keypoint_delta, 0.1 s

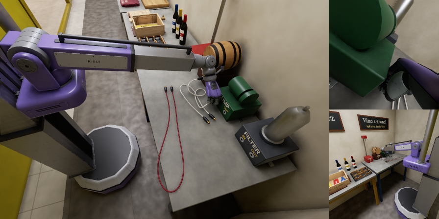R 296 665 551, 10 99 -3, 26 -6 -96, 7, tips 14 39 120, 23 63 123, 6 59 123, -8 29 65, -17 31 57. Base. Camera 1522, 1 80 59, 100 -1 0

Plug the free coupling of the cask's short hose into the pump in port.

R502498501501500492498501506t506531481i497478492m499483490r499500501l500500502 B500500500
